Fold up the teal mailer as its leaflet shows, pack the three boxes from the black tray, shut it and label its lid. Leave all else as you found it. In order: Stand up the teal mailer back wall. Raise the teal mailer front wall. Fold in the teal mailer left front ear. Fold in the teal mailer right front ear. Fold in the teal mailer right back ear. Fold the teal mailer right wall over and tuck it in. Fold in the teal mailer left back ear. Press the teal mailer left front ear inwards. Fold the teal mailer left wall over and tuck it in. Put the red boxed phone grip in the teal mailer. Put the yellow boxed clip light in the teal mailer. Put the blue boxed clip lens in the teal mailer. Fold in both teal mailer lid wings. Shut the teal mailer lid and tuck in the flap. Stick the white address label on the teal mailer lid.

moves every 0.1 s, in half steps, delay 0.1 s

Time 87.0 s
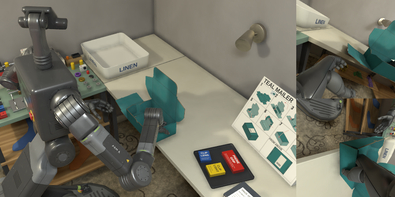C537 R518775549574563526436552556001t522555621i518575624m503567624r488566620l473571609e482740452 L433790605574541447442500419080t515501624i522405626m504406626r488405621l473407608e318731607

Rt501500500i500499500m500499500r500497500
R502502500t500499500i500501500m500501500r500497499l500501500
Rt500499499i500501500m500502500r500500499l500502500
R500500500t499499499i500502500m500503500r500502500l500503500
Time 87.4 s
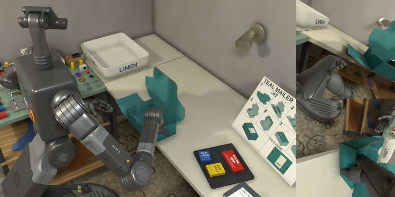C537 R518775549574562526436552556004t522553622i518576624m503567624r488567621l473571609e482740452 L433790605574541447442500419080t515501624i522405626m504406626r488405621l473407608e318731607

R500500502t499498499i500502500m500503500r500503500l500504500
Rt497483502i501510501m500509501r500509501l500508500
R499498504t494465501i502516500m500514501r500514501l500512500
R499490504499504506500t494466501i502511500m500511501r500510501l500508500
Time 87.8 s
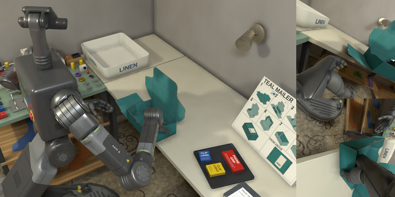C537 R518775549574562526436553556013t521548622i518580625m503572624r488571621l473577609e482741452 L433790605574541447442500419080t515501624i522405626m504406626r488405621l473407608e318731607

R497474505499512518500t496480501i502503500m500505501r500504500l500503500
R497462505500518530500t498494501i501497501m501499501r500498500l500498500
R495460505499520535500i500496501m501497501r500497500l500496500
R497466505499522535500i500496500m500496500r500497500l500496500
